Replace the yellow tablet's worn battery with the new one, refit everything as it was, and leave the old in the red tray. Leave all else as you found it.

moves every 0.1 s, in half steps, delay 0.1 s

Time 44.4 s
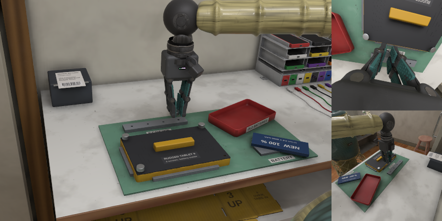C528 R512609458501600499401500484013e627546434

R471522532502534501500
R484522518502524501500
R494518506502516501500
R499510502
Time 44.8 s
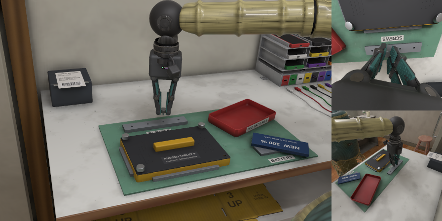C528 R507613464500600500400500506013e622546435

hold
hold
R501510503
R503522505e504516506
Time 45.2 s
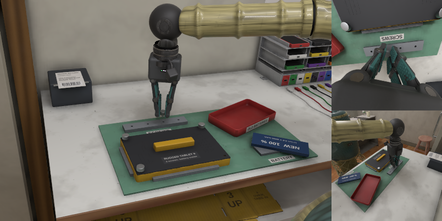C528 R507614464500600500400500508013e622547435

R503524503
R502520501
R501516498
R500516500
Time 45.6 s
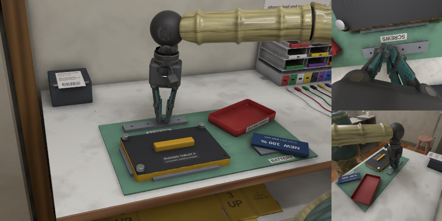C528 R507619465500600500400500508013e623549436

hold
hold
R500506500500500500510
R500506500500500500509
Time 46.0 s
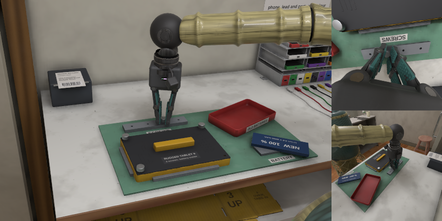C528 R507620465500600500400500508013e623549436

hold
hold
hold
hold
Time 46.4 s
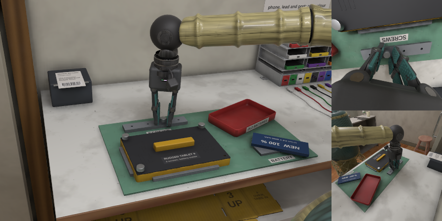C528 R507621465500600500400500508022e623549436

hold
R500486500
R503472499500502500516
R515460492500516500500e515482492
R532456485500530500500e533476488
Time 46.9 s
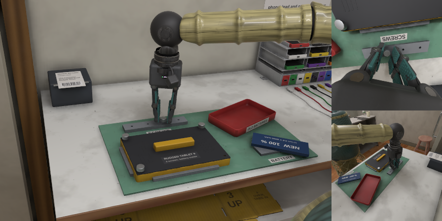C528 R508617464500600500400500510036e624547435

R554466476500536500500e556474482
R569482468500538500500e571480481
R573496469498538499500
R566502473498538499500
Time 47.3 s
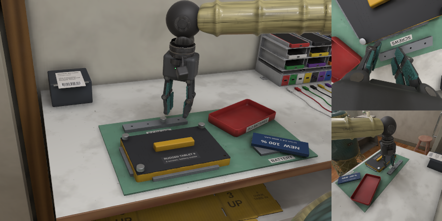C528 R521611459500600501407500537038e639542431

R552504477498538499500
R540506479498534499500
R525508487500524500500e523500493
R515510494501516498500e513506498
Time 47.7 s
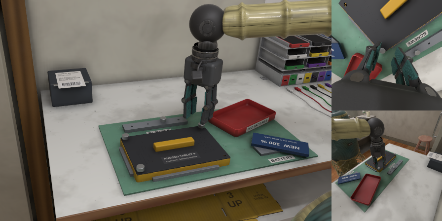C528 R531612454499600500420499560038e648540428

R505506497e502504501
hold
hold
R500502500500542500490
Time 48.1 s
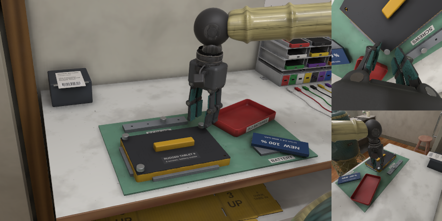C528 R533613453500600500423500564038e649541428

R500504500500584500500e495474490
R499502497500598500500
R498504499500598500500e492472487
R500502500500598500500
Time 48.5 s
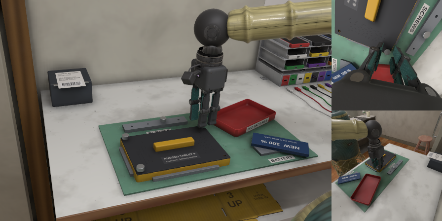C528 R533614453500600500473500596028e647535425

R502504501500598500500e492470487
R500502500500598500500
R500504500500598500500e487468483
R500502500500598500500
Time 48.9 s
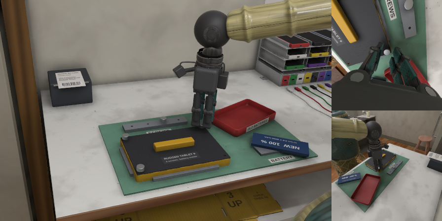C528 R533615454500600500547500589028e644527422

R501502498500598500500e485464481
R500502500500598500500
R500504500500598500500e480462479
R500502500500598500500
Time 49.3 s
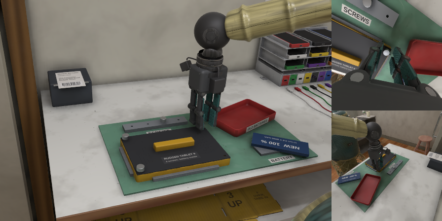C528 R533616454500600500595500532028e640519417

R500502500500598500500e474460477
R500502500500598500500
R503504499498600499500e469460473
R501504498500600500500
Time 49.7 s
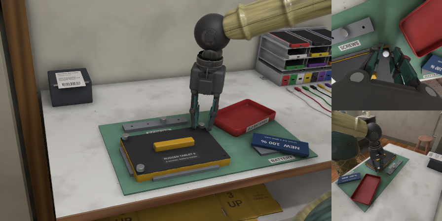C528 R533616454500600500591500458028e634510411

R500504500500598500500e462458467
R500502500500596500500e460460468
R500502500500590500500e458462467
R500500500500556500500
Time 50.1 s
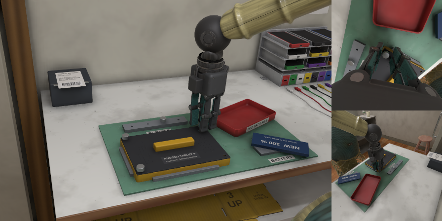C528 R533617454500600500538500408028e625500404

R500500500501520498500
hold
R500500500500498500479
hold
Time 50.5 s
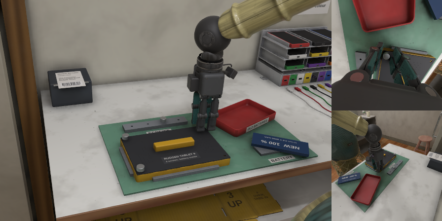C528 R533617454500600500522500402028e623499403

hold
hold
hold
hold
R499500497500454500500e525522519
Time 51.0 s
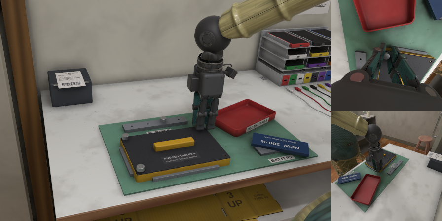C528 R533617454500600500522500403016e623499403

R499500497500408500500
R499500497499392502500e552552542
R499500497499390502500e553556544
R499500496497388501500e546556540
